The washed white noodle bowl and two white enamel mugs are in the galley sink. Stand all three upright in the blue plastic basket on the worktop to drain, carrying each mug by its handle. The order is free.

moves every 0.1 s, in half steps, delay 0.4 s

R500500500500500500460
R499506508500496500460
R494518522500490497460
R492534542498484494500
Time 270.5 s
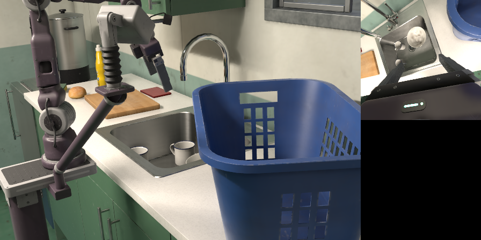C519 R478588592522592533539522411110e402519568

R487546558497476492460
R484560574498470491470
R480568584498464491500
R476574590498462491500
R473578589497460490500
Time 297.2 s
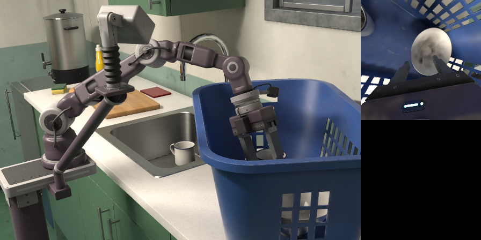C519 R544622504526591468558459430073e476559558

R498444552487462493500
R496450554487462493500
R498454555487462493500
R498456555488464494500
R496456556486464495500
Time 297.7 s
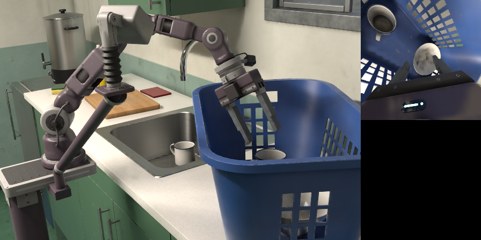C519 R543604517541586469573449456073e462542566

R493458556485462494500
R493462559485462494500
R491466560485464494500
R490468561485464494500
R487468561486464495500
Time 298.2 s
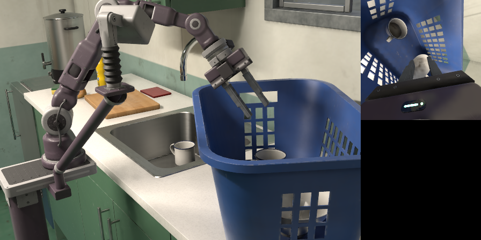C519 R542593530555580475580441487040e450533571

R485470562486462495500
R485472565485462494500
R482476565485464494500
R482476568485464494500
R479478567483464495500
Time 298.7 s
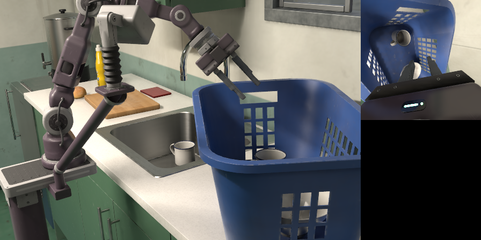C519 R539585545566574484575437520040e437526573

R477482568483462495500
R477486568483464495500
R476488570483464495500
R473492569483464495500
R473494569483462495500
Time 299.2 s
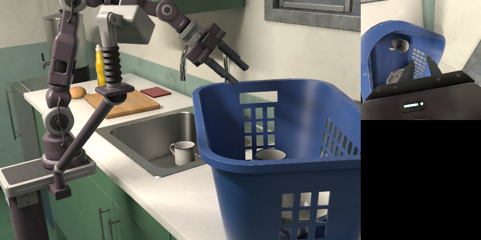C519 R535579561572569496561439550040e426522572

R471498571483464495500
R470500572483464495500
R467506572483464495500
R467510572483462495500
R466514573482462496500
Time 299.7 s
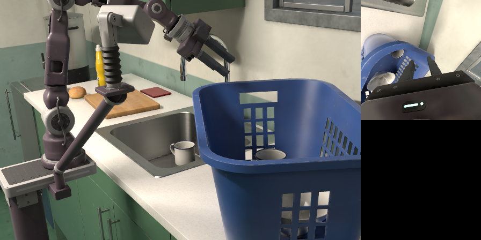C519 R528576578575566509539446575040e418520571

R467516569483464498500
R468518566485466497500
R470520556488472497500
R473516547490476497500
R483510531493484498500
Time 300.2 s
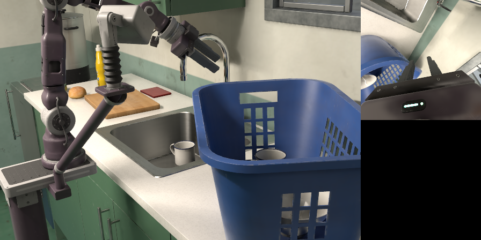C519 R520578596573565522511457590040e413520570

R491506515
hold
hold
hold
R493504513496492501500
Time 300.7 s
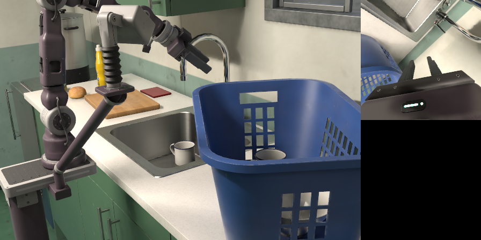C519 R515582607570565530491466594040e411520570

R485510527492486499500
R476518544489478496500
R469524552486472495500
R464528561485466497500
R461532566483464495500
R459536568483464495500
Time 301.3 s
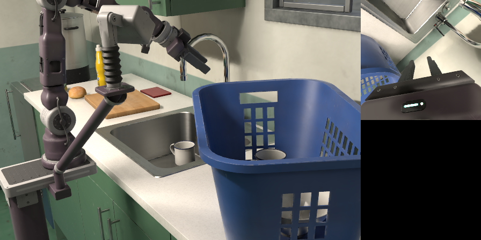C519 R513583609568566532487468594040e411520570

R458538566482464496500
R458540566482462496500
R457542565482462496500
R455544563483462495500
R458542560483464495500
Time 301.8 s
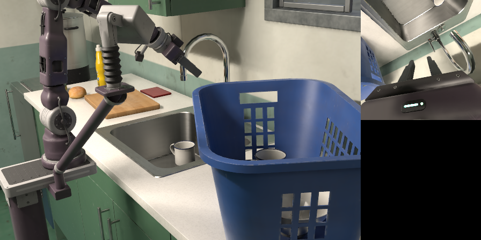C519 R505590623561568540461482590040e412520572

R458544560483464495500
R460546559483464495500
R460546559483464495500
R462548558482462496500
R463548557482464496500
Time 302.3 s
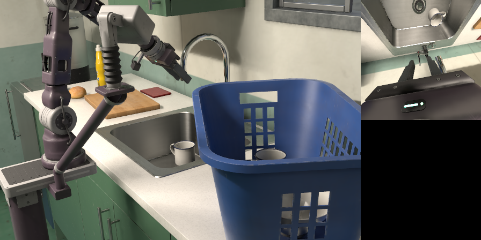C519 R495600639550572547434497575040e416521577

R466550554482464496500
R468550556483464495500
R474548554483464495500
R475550553482464494500
R479552552482464494500
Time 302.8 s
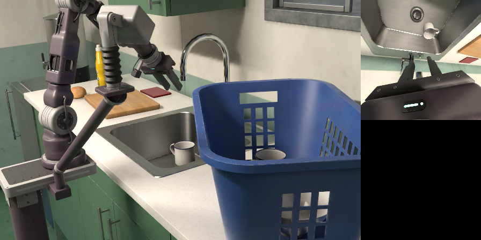C519 R486611653538578549415509551040e422523585

R482554552482464494500
R488554550482464494500
R491556547482464494500e549542540
R496558546482464494500e554546539
R499560544482466494500
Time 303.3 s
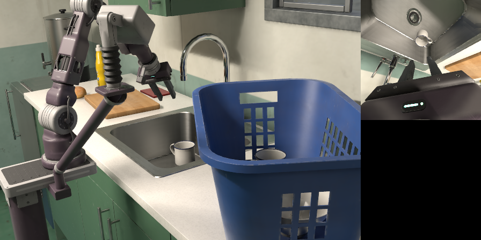C519 R479623666527584547404520521040e430529596

R500560543482466494500
R502562539482466494500
R504562538481466492500
R506564536481464492500
R506564533481464492500
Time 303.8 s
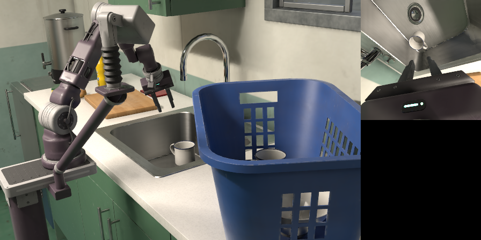C519 R477638678519590540404526487040e442540607

R507566532482466494500
R506562531484468492500
R505558529484468492500
R504552525485472494500
R505546519488476494500
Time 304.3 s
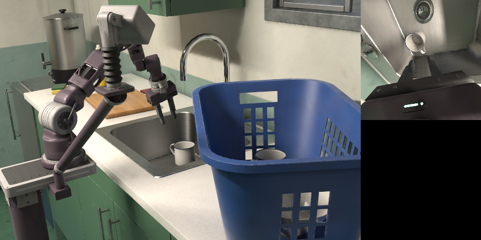C519 R478653687514595529414526455040e452556617

R502538516491480495500
R504530512492484496500
R505520509495488497500
R501512504
hold
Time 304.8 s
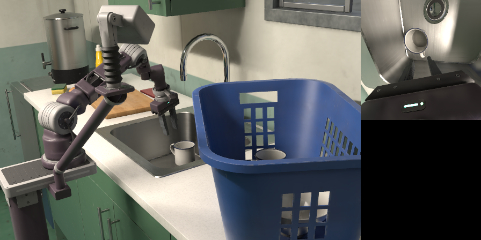C519 R479667693513597519430522432040e455573627

hold
hold
hold
R501514502
R502530503500498500500
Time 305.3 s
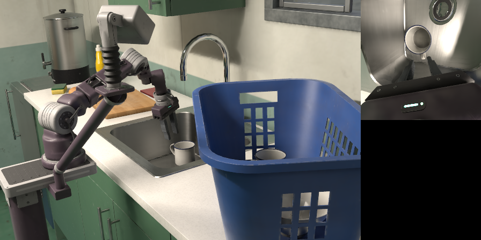C519 R480672695513598516437521425040e454579630

R504550505
R505556503500496500500
R505558503
R505552503
R502546503
R501538502
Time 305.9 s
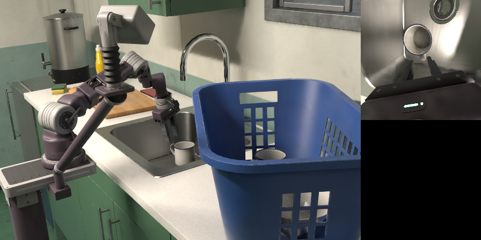C519 R480677696513598516438521425040e454583631

R501528504
R501520504
R501510502
hold
hold
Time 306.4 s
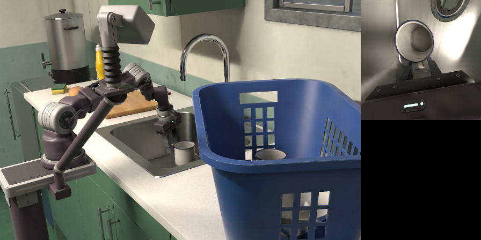C519 R481689696513598516438521424040e455593633

R500500500500500500460
hold
hold
hold
hold
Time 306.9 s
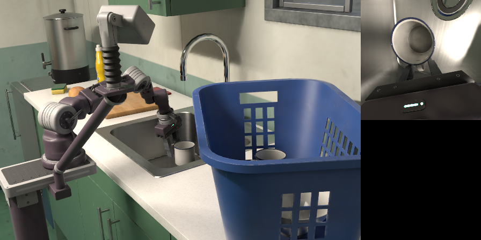C519 R481692697513598516439521424040e454596634

hold
R500496500
R501486502
R501472502
R500458497
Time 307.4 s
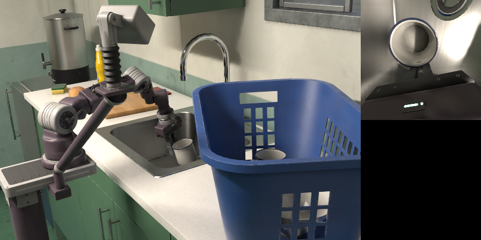C519 R481692697513598516438521424013e454596634

R494446489496502501500
R492442476494502505500
R487444464491502507500
R488456459489502509500e516462475
R488466461489502509500
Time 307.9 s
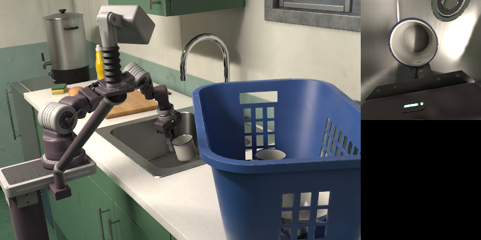C519 R481686696513598517438521424013e455592633

R492482473
hold
hold
hold
R495488487500502503500
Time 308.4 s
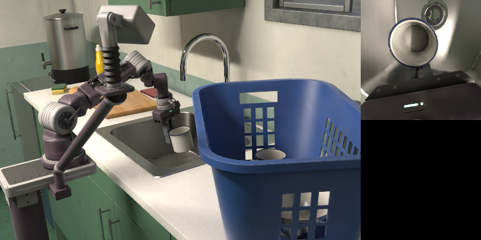C519 R478675688507599509436512424013e457582628

R489476470499504506500
R485460451502506509500
R478450439501508512500
R475436423501512512500
R477428412499514511500
R483424407499514508500
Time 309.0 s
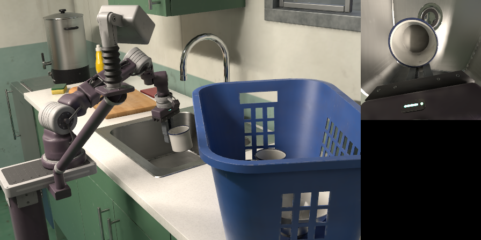C519 R477673685505599509435510425013e458577625

R488424403498512507500
R495426402499512506500
R499426402499514506500
R505426402498516504500
R509424401498516501500
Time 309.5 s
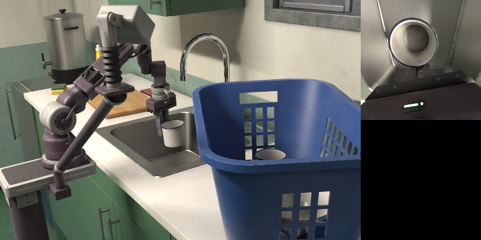C519 R472658666498599511427506432013e460556609

R510424403498514501500
R513422406498514501500
R515418412498516501500
R517412418499516498500
R519404427499516498500
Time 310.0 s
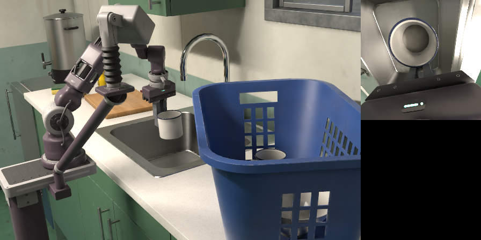C519 R472640643497599512419504442013e453538587

R521398433497516500500
R526394442498516501500
R532392450498516501500
R537390456497516500500
R541390455497516500500e505502486
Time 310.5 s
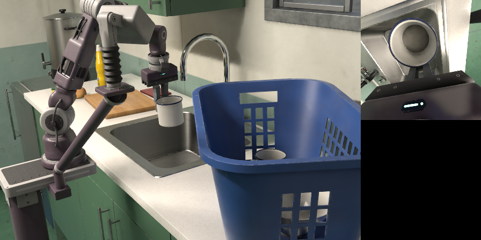C519 R476619622499599513412505453013e439527571

R547394453498516501500
R553404448500516500500
R563418441500516500500
R573434430499514498500
R582454420499514498500
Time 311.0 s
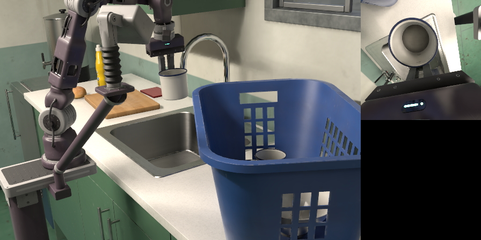C519 R484593609500599511406504466013e432524566

R586474415499516498500
R586492412500516497500
R585510411499516496500
R581528409498516497500
R577546410498518497500
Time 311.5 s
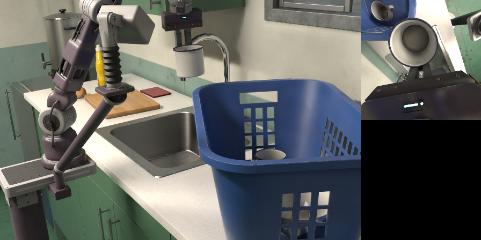C519 R499574594502599511403504478013e443529564

R564562417497518500500
R557574420498518501500
R549584423498516501500
R544592427498516501500
R537596430498516501500
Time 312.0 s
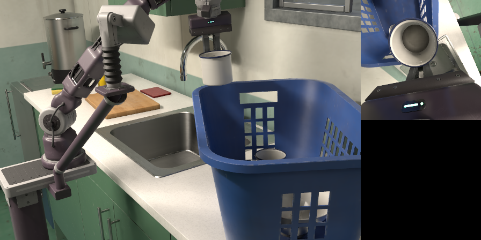C519 R519578573505599511401506491013e460540561

R533598436500516500500
R529602439500516500500
R524604443500514500500e511532453
R520606451497512500500
R516606459499510498500
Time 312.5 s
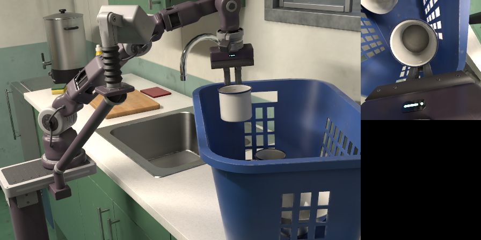C519 R530598555504599511400504505013e467549551

R511602471499508498500e512524486
R506592478500506500500e513520497
R504582489e514518505
R502570496
R500558500
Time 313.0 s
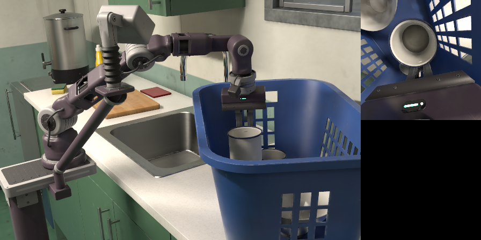C519 R536624542505599510401504516013e470557541

R498546501
R500536500
R500528500
R500514500
hold
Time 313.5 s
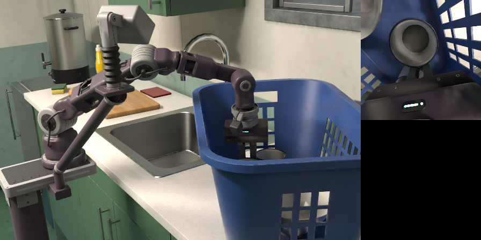C519 R537644540506599511402504518013e473562540

R500504500
hold
hold
R500504500500500500527
hold
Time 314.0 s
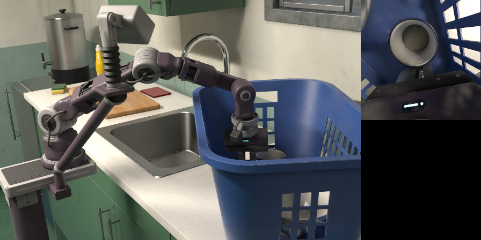C519 R537649540505599510402503518013e474563540

hold
R500504500502500499500
hold
hold
hold
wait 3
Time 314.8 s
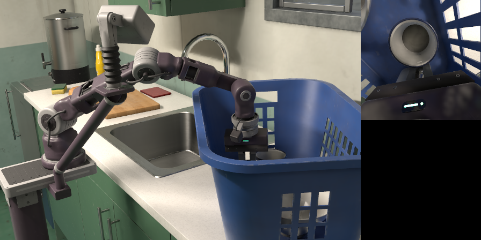C519 R537649540505599510402503518013e474563540

R500490500
R500476500
R499454498
R499436498
R500418497499500498500
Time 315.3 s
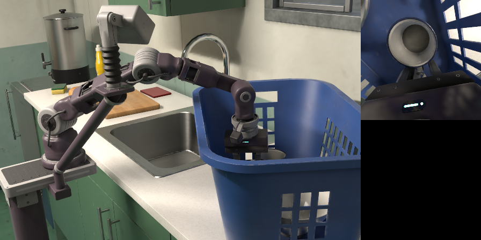C519 R537650540506599510402504518040e474564540

R506402495497502492500
R514394492494502482500
R524394489490502475500
R532402485487502467500
R535412483486502465500e456444525
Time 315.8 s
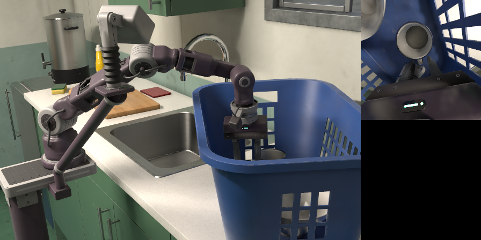C519 R537638539506599510402504518040e471559541

R536418482486502463500
R536422482486502463500
R538426480486504463500
R537426479486504463500
R537428479486502463500
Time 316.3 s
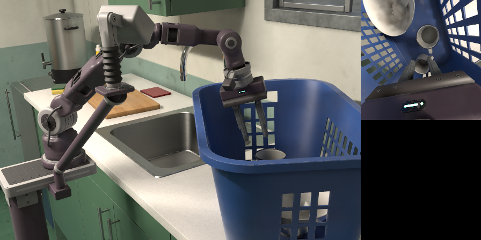C519 R542613536528596501406527519040e462546545

R534428478484502464500
R533430477486502465500
R530434479487502467500
R525442480488500471500
R522450486490500475500
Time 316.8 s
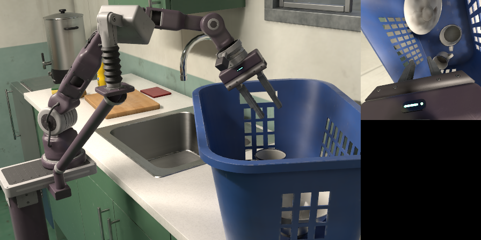C519 R551595531556583490419556516040e453536549

R517460486492500481500
R513470490495502484500
R509478493496500488500
R505488496498500494500
hold
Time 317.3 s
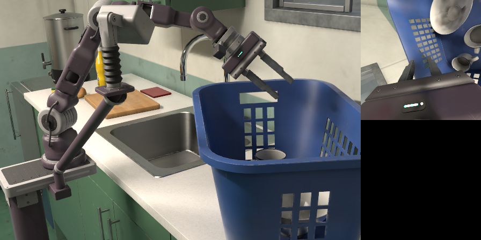C519 R558579527574564481436577509040e447532552

hold
hold
hold
hold
hold
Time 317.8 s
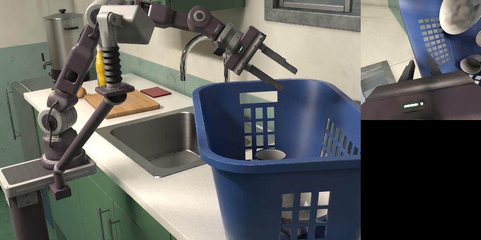C519 R560575525579557479443582507040e446531554

hold
hold
hold
hold
hold
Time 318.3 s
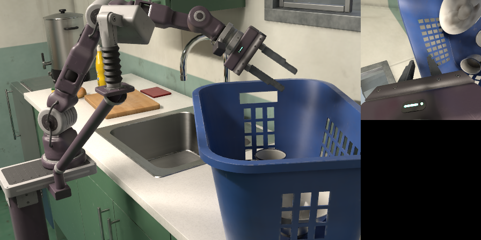C519 R560575525579557479443582507040e446531554

hold
hold
hold
hold
hold
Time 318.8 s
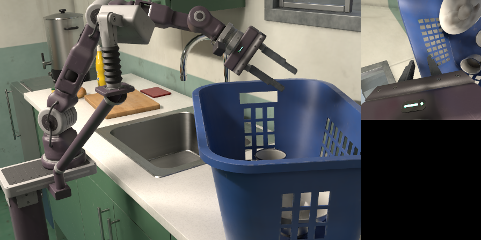C519 R560575525579557479443582507040e446531554

done
